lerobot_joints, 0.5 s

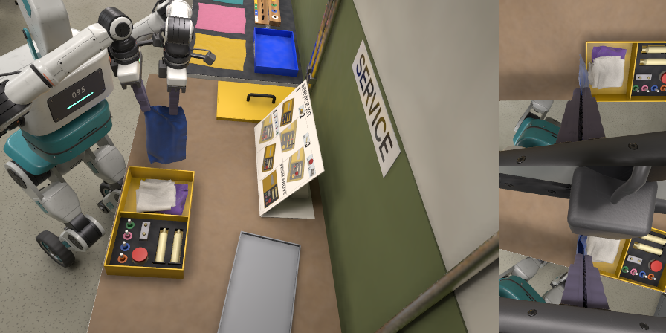R joints 135 7 -85 73 -55 101 -147, 389 40 341, 14 12 -98, 66 -75 1, 2. L joints 135 16 -102 64 -47 110 94, 446 93 327, -5 -4 -100, 67 -75 0, 2. Torso joints 238. Base. Camera 1016 -553 1131, -27 58 -77, 83 55 13
{"right_j1.pos": 134.7, "right_j2.pos": 6.7, "right_j3.pos": -85.3, "right_j4.pos": 73.2, "right_j5.pos": -54.6, "right_j6.pos": 100.8, "right_j7.pos": -147.4, "right_grip.pos": 1, "left_j1.pos": 134.5, "left_j2.pos": 16.1, "left_j3.pos": -101.7, "left_j4.pos": 64.1, "left_j5.pos": -47.4, "left_j6.pos": 109.6, "left_j7.pos": 93.5, "left_grip.pos": 2, "t1.pos": 238.2, "forward.pos": 0.0, "left.pos": 0.0, "turn_left.pos": 0.0}

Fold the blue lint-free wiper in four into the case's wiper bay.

{"right_j1.pos": 134.7, "right_j2.pos": 6.3, "right_j3.pos": -85.4, "right_j4.pos": 72.8, "right_j5.pos": -54.7, "right_j6.pos": 100.8, "right_j7.pos": -147.4, "right_grip.pos": 0, "left_j1.pos": 134.6, "left_j2.pos": 16.5, "left_j3.pos": -101.6, "left_j4.pos": 64.6, "left_j5.pos": -47.4, "left_j6.pos": 109.4, "left_j7.pos": 93.6, "left_grip.pos": 0, "t1.pos": 238.2, "forward.pos": 0.0, "left.pos": 0.0, "turn_left.pos": -7.4}
